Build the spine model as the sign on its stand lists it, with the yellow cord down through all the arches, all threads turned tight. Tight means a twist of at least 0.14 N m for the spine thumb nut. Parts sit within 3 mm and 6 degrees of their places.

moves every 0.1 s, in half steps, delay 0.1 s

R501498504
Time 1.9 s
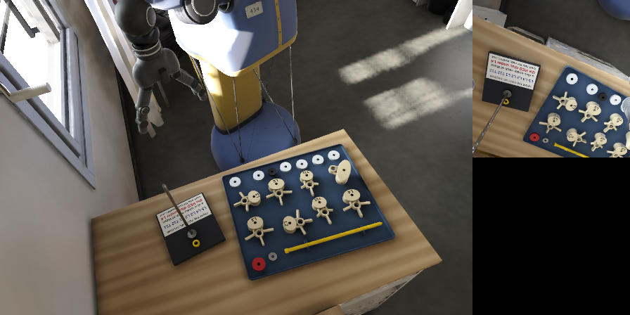C555 R439652398500600501578499563152t500408677i515590678m485590678e353546466

hold
hold
R501496502
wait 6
B501503501
B504511504
B509521507
B513532510
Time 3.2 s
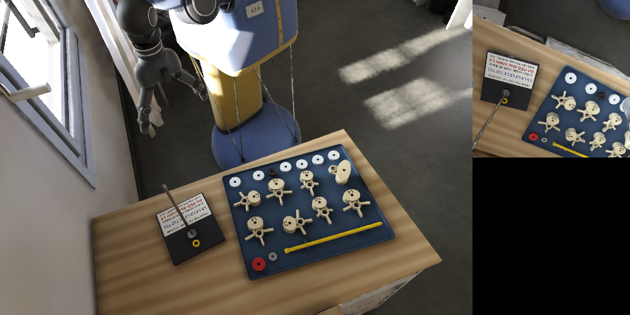C555 R443652399501600501577499564152t500408677i515590678m485590678e359546467

B517541513
B519548516
B521554517
B523558519
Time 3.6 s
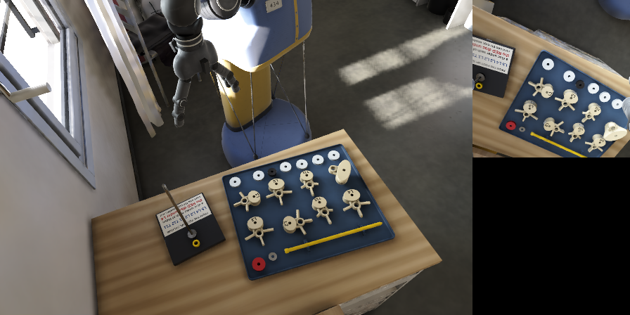C555 R470652404500600501574499567152t500408677i515590678m485590678e385545468

B524560520
B523560519
B522557518
B521552517
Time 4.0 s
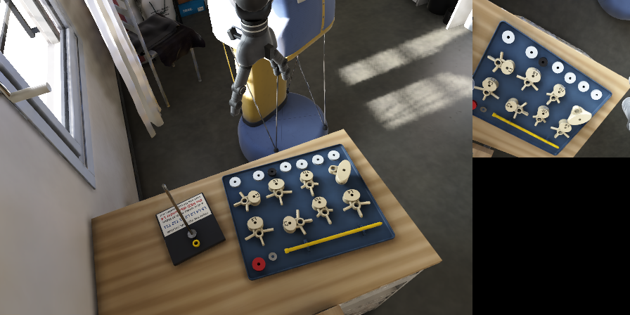C555 R506652412500600501570499571152t500408677i515590678m485590678e417546471

B518546515
B515538513
B512528510
B507518506
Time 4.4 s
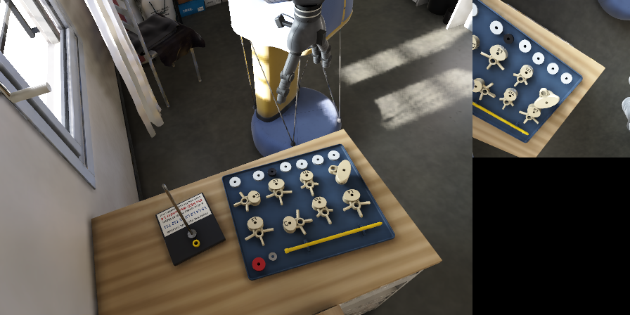C555 R532652420500600501567499574152t500408677i515590678m485590678e438546474

hold
hold
hold
hold
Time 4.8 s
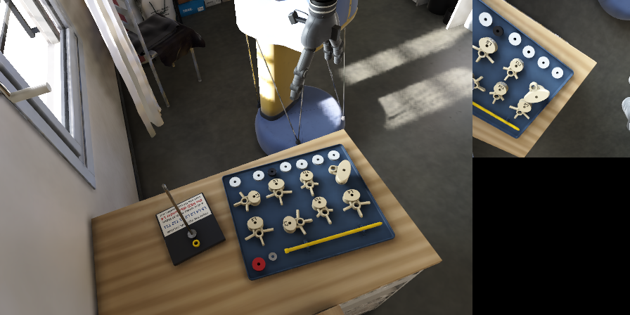C555 R535652421500600501567499575152t500408677i515590678m485590678e440546475

hold
hold
hold
hold
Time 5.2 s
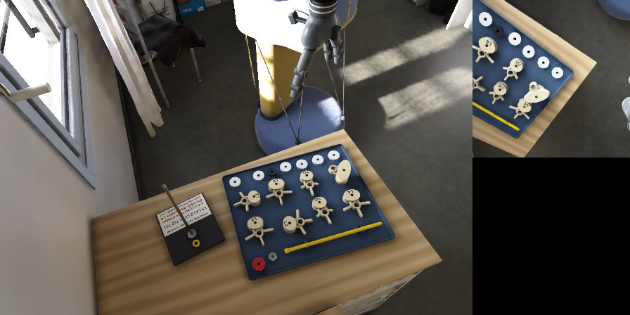C555 R536652421500600501567499575152t500408677i515590678m485590678e440546475

R502504499499488498500t500508500i500492500m500492500
R507512496498474499500t500512500i500488500m500488500
R511522489497458497500t500511500i500489500m500489500
R515530486496444495500t500509499i500490499m500490499
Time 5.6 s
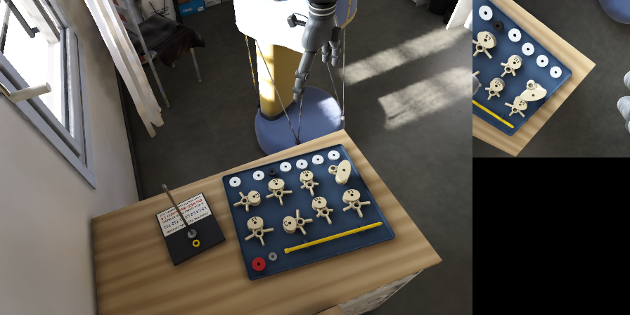C555 R536654420501600500556499583140t500418677i515580679m485580679e440547472

R514534482496436495500t500507499i500489499m500489499
R514536482496434493500t500506500i500489500m500489500
R516536481498434492500t500506500i500488500m500488500
R516536481498434492500t500507500i500489500m500489500e502524470
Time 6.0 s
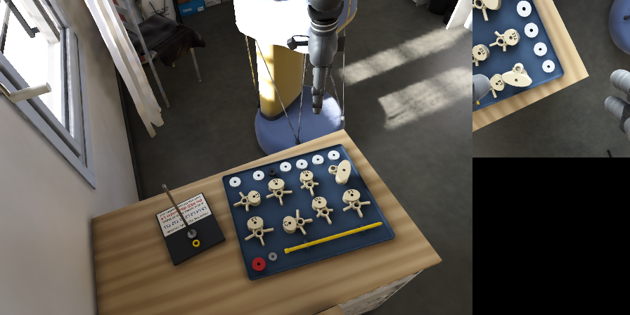C555 R540663415506600500510499600118t500427677i515567678m485567678e439553465

R517536481500432492500t500508500i500495500m500495500e504520470
R516536481500432494500t500508500i500496500m500496500e507524465
R515536479500434494500t500508500e512522461
R517536481502434493500t500503501i500493500m500493500
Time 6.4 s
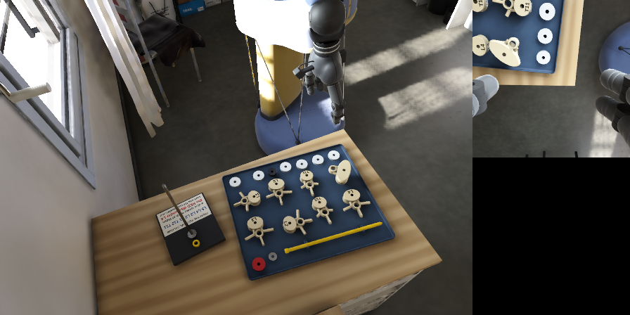C555 R543671410510599505459499591100t500436677i515559678m485559678e442556458

R517536481504432493500t500500499i500499500m500499500
R517536481505432495500t500502500i500498500m500498500
R517534481503434495500i500502500m500502500
R517534481503434497500
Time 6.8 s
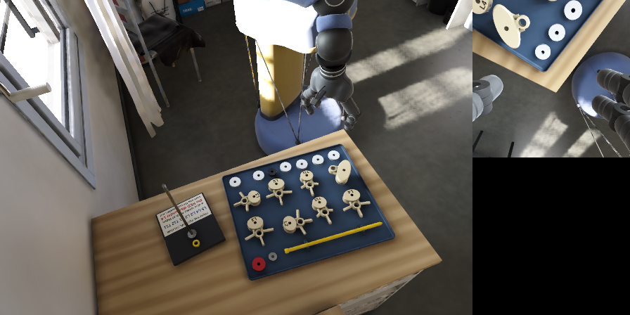C555 R547680405510598515419499559094t500439677i515556678m485556678e451557448

R517536479505434496500
R519536480507432496500
R517536481506434498500e577496450
R520534482506436500500e582500450
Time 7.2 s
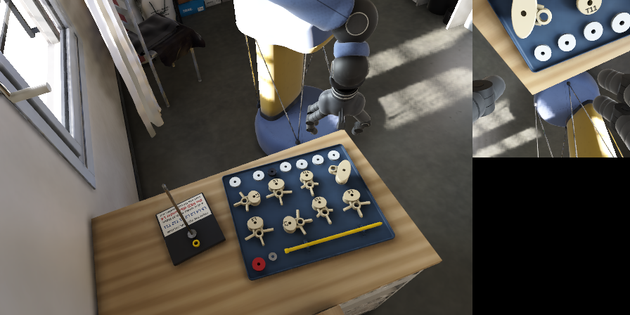C555 R551689401502597523401500511094t500440677i515557678m485557678e467554438

R519534480506436500500e586502451
R520536482504434501500e596494459
R518536483504432501500
R518536483505432503500e604498465
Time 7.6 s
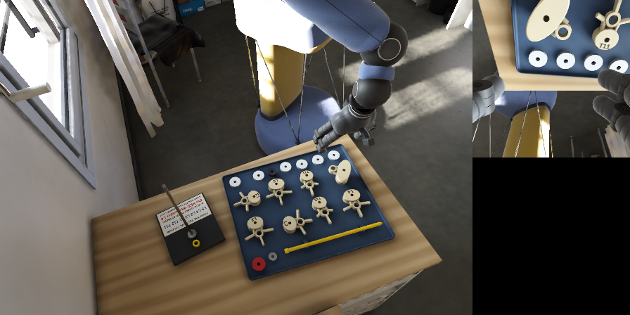C555 R555698396489596526408500461094t500440677i515557678m485557678e490552429

R520536484505434505500e588518459
R518536483505434505500e571534456
R516534483503438503500e562532462
R515528487501446504500e549532466
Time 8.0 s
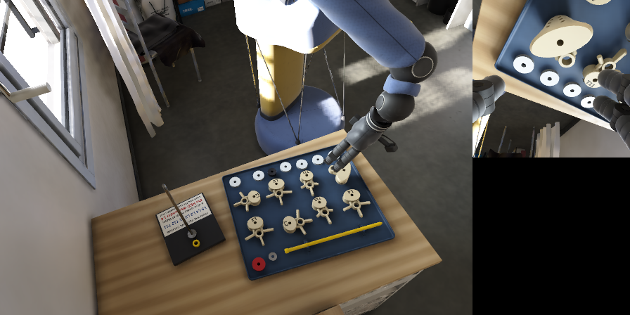C555 R558706391474594521438501421094t500440677i515557678m485557678e507556421

R512518492501460504500e537524475
R507512496501474502500e530512488
R502504499498486501500
R500500500498496501500
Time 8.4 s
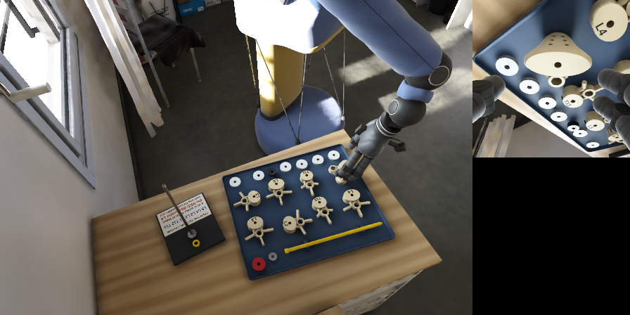C555 R560711389467593514462500407094t500440677i515557678m485557678e513558418

hold
hold
hold
R499496504
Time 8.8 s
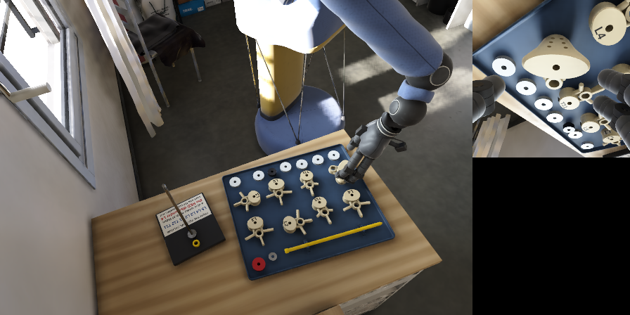C555 R560711388467593513463500407094t500440677i515557678m485557678e513558418

R500494506
R500492506
hold
hold
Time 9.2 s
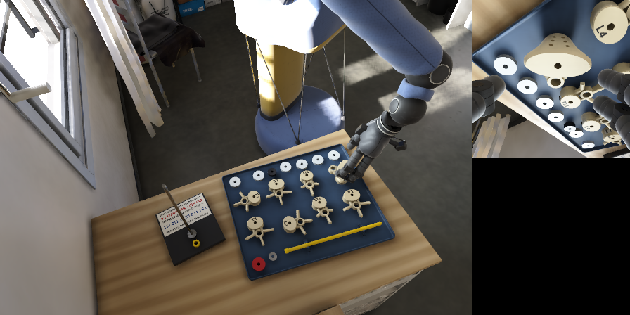C555 R560710389467593513463500407094t500440677i515557678m485557678e513558419

hold
R498510501
R496524501
R496538499
R496544499
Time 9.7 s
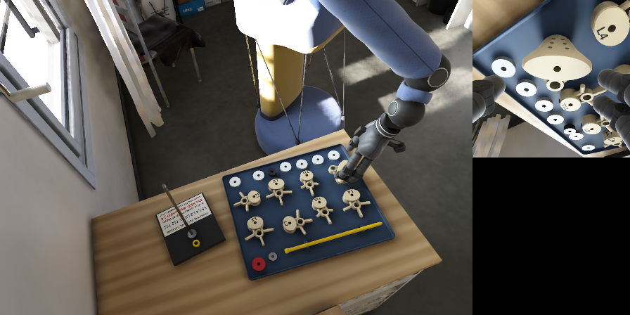C555 R560714389467593513463500407094t500440677i515557678m485557678e514561416

R498538501
R499524502
R501508504
R501500504
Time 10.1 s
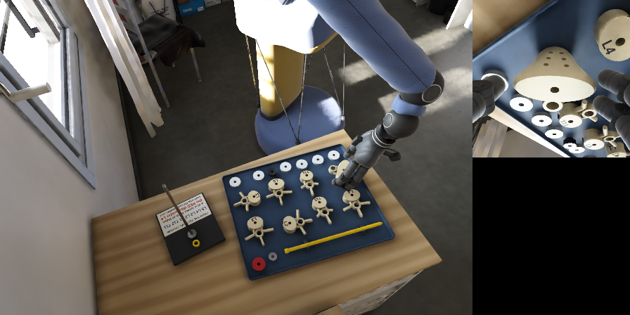C555 R559722388466593514462500407094t500440677i515557678m485557678e516564414

hold
Rt500504500i500496500m500496500
Rt500505500i500495500m500495500
Ri500495500m500495500
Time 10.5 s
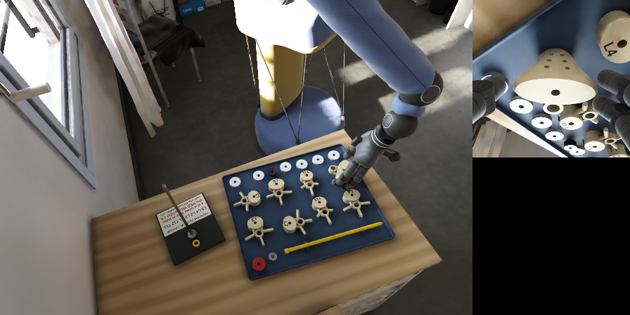C555 R559722389467593513463500407088t500443677i515554678m485554678e516565414

Rt500503500i500495500m500495500
R499496502t500504500i500495500m500495500
Rt500504500i500495500m500495500
Rt500504500i500495500m500495500
Rt500505500i500495500m500495500
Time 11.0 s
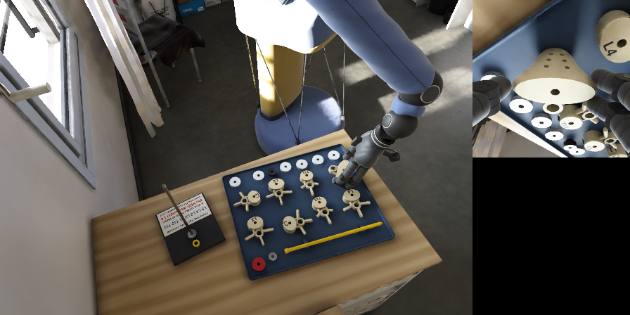C555 R559722389467593513463500407077t500448677i515548678m485548678e515564414

Rt500505500i500495500m500495500
Rt500505500i500495500m500495500
Rt500505500i500495500m500495500
Rt500500499i500499500m500495500
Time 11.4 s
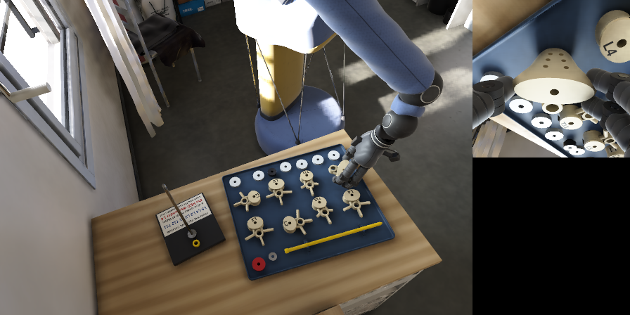C555 R559722389467593513463500407066t500454677i515543678m485542678e515564414

Rt500503500i500498500m500498500
Rt500509499i500494499m500495499
Rt500515498i500490499m500492499
Rt500515497i500489498m500490498
Rt500515497i500487498m500488498
hold
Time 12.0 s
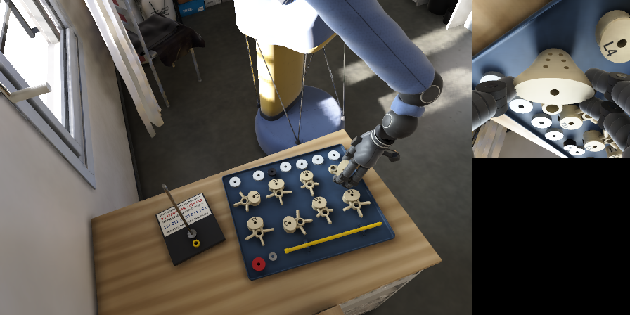C555 R559722389467593513463500407063t500456676i515543678m485541678e515564414

hold
Rm500488498
hold
R502496499
hold
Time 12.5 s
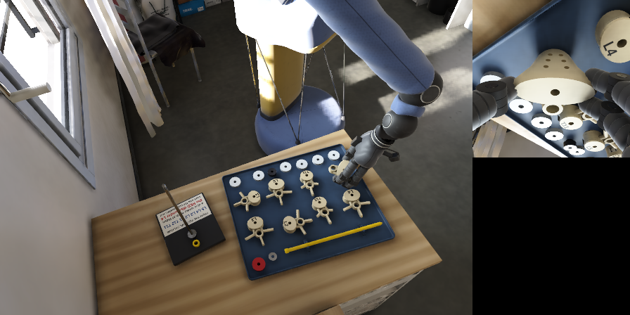C555 R559722388467593513463500407063t500457676i515542678m485541678e516565414

hold
hold
R499476502
R497450503500502500500
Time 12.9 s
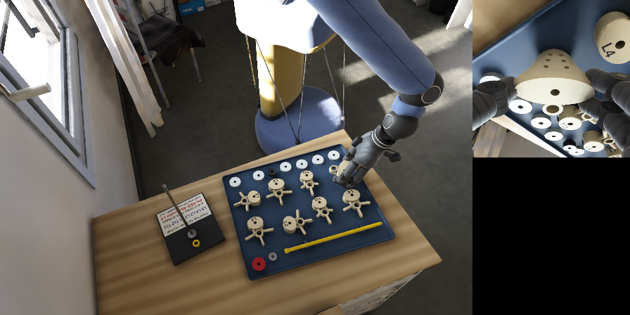C555 R559722388467593513463500407063t500457676i515542678m485541678e515564415

R487424499500512500500
R475412492500524500500e451476524
R460422484500540500500e434494516
R444442478500554500500
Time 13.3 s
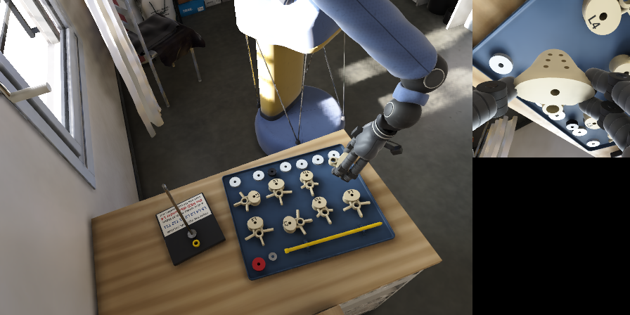C555 R556706387470594517451500413063t500457676i515542678m485541678e503558420

R437454474502562501500
R435456476502564501500e445498517
R435456476501564502500e444494524
R435452476501564502500e443494526
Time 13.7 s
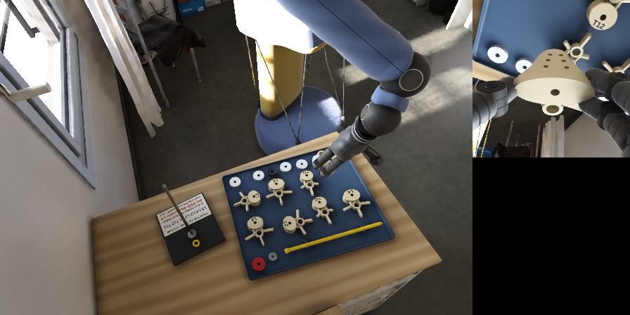C555 R542696381481593530416501445063t500457676i515542678m485541678e486558425

R433454477500564500500e443496526
R433456477501564502500e437502526
R433456477501564502500e442500531
R433456477501564502500e439504534
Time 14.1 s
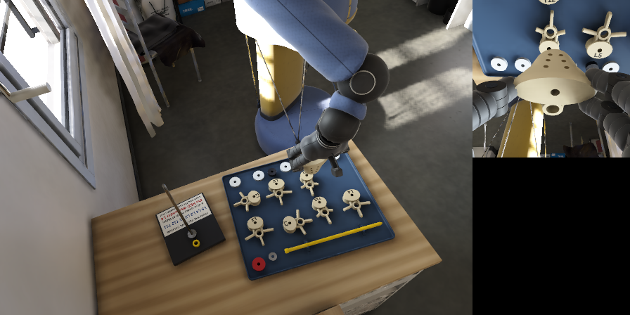C555 R528687376498593536400501492063t500457676i515542678m485541678e471557433

R434454479501564502500e428516532
R434456479500564500500e440502537
R436456478500564500500e460480549
R436454480501562502500e469472552
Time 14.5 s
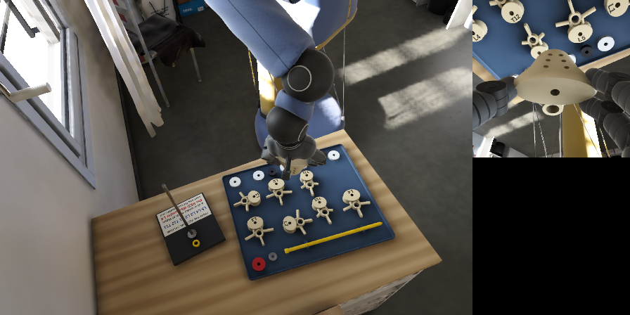C555 R513678370516593533409501541063t500457676i515542678m485541678e456556444

R434454481499562502500e467476553
R434454479499564502500e461482554
R434456481500564500500e445504548
R436456480500562500500e431526544
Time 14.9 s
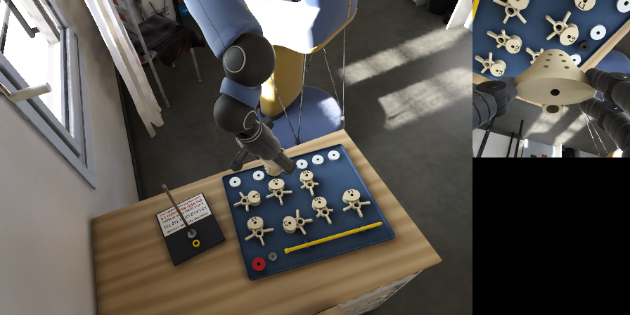C555 R500669365528593522439500579063t500457676i515542678m485541678e446553458

R436456480500562500500e429538543
R436456480498564501500e435538541
R439454482500564500500
R439454482500564500500
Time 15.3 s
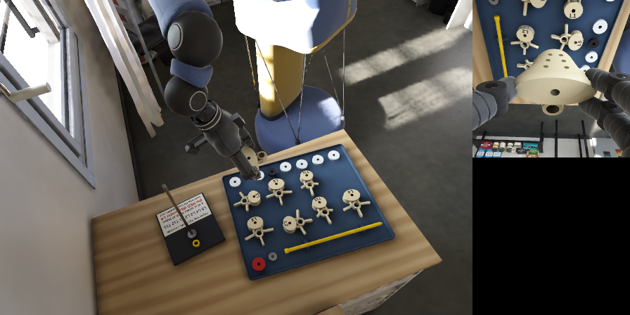C555 R485660359536593506484500599063t500457676i515542678m485541678e430560469

R439456482501564502500
R437456482501564502500
R439454482500564500500
R438454480500564500500
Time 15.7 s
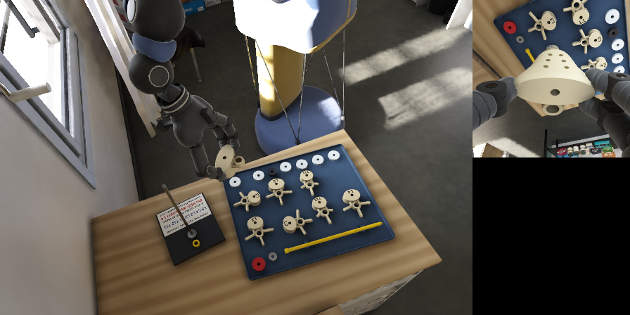C555 R472651354534593489533500595063t500457676i515542678m485541678e421565478

R438456480501564502500
R441456481499564502500
R447458481498558501500
R455462486500550500500
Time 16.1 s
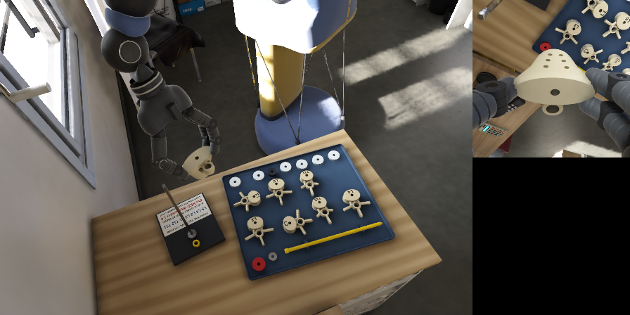C555 R458641349525593474573500568063t500457676i515542678m485541678e418567483

R468474488500538500500
R479482493501524502500
R491490496501512502500
hold
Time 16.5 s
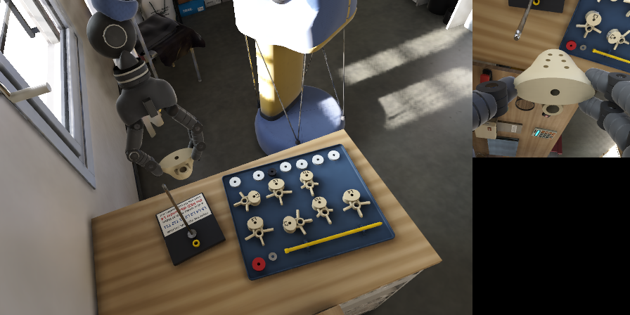C555 R451637346517593469588500548062t500457676i515542678m485541678e418565483

hold
R501496504
hold
R491494496
R480494489
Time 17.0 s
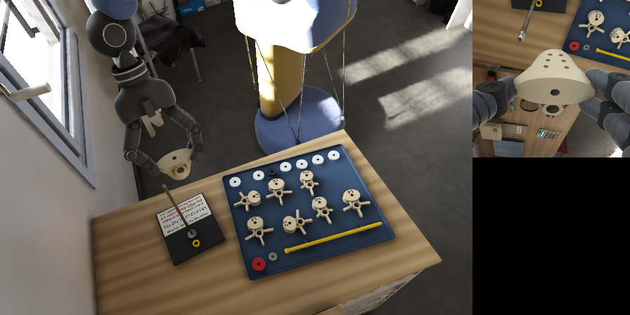C555 R450637346517593469588500547062t500457676i515542678m485541678e419565483

R470496481
R461496478
R466494482
R476494490498500501500
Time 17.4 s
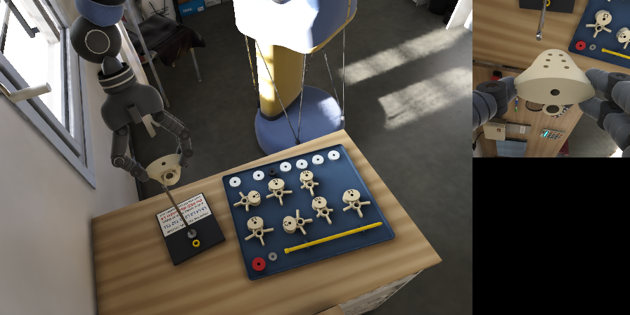C555 R443636341517594469588500547062t500457676i515542678m485541678e421565480

R488494495
hold
hold
hold
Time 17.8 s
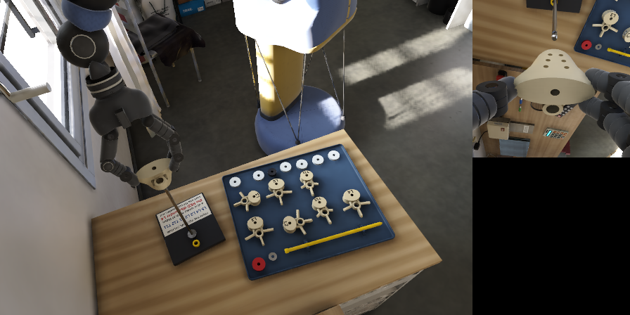C555 R441636340517593468588500547062t500457676i515542678m485541678e421565479

hold
R494510510504500499500
R488524518508500498500
R490530515508500500500
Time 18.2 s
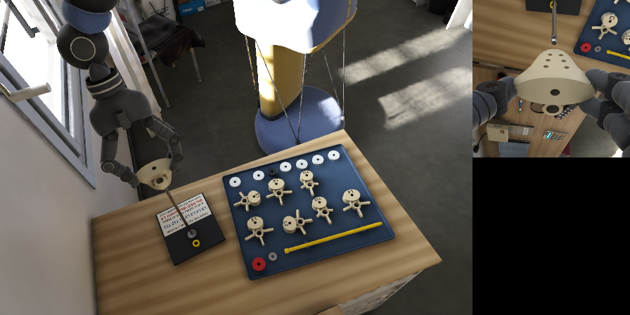C555 R439639341517594471588498547062t500457676i515542678m485541678e420566479

R494526510
R500520506
R501512504
R501504504
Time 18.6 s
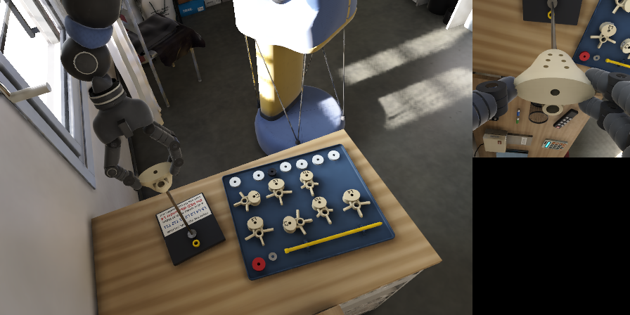C555 R438645342517595473588497547062t500457676i515542678m485541678e419567479

hold
hold
R499506504498500499500
R498516507495502495500
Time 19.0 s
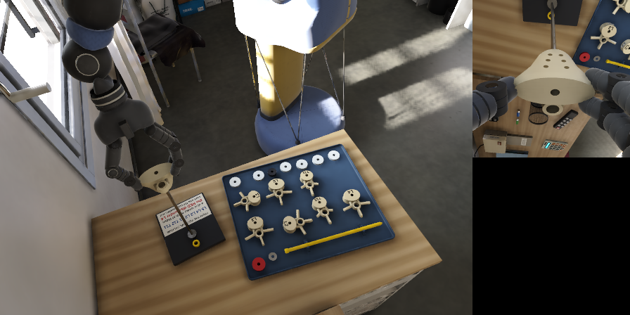C555 R438646343517595472588498547062t500457676i515543678m485541678e418568479

R499518504
R501514504498500499500
hold
hold
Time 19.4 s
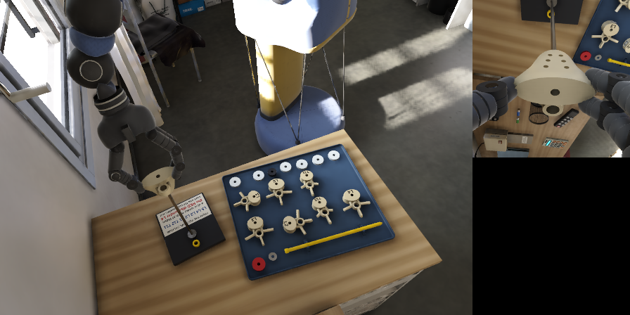C555 R438649343519594470588497547062t500457676i515542678m485541678e415572481

R501496502
hold
hold
hold
R502516501502500501500
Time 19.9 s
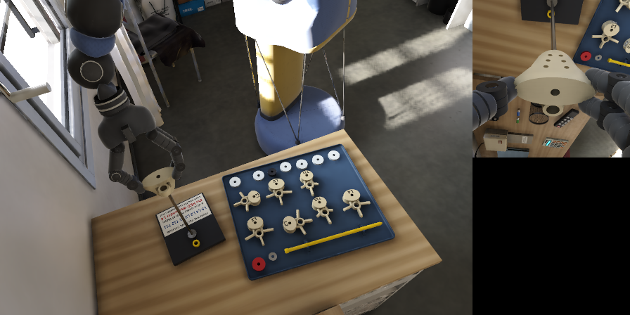C555 R438649343519594470588497547062t500457676i515543678m485541678e415572481

R504540499505500503500t500513498i500486497
R503566497
R500582500
R499588502
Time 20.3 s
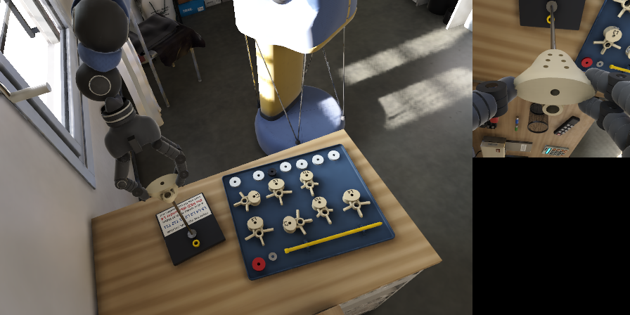C555 R438661342518594472588497547062t500457676i515542678m485540678e413578478

R501590502
R501590502
R501590502
R501590502
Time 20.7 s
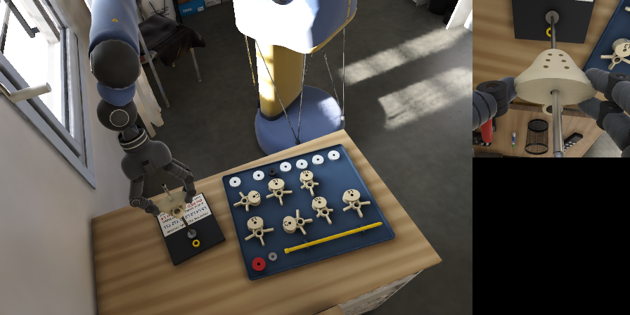C555 R439682342518594473588497547062t500457676i515542678m485540678e410587477

R501590502
R501590502
R501588502
R501578502
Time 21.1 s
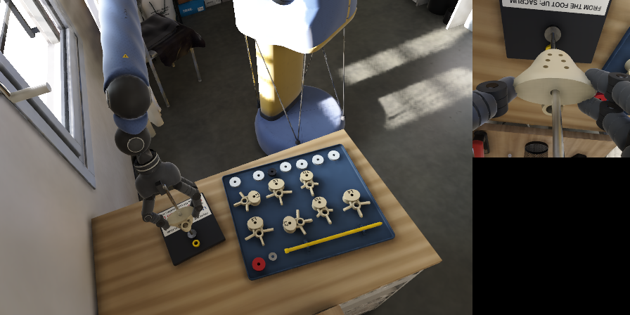C555 R438703343518594473588496547062t500457676i515542678m485540678e408595474

R501566502
R500546500
R501526502
R501510502
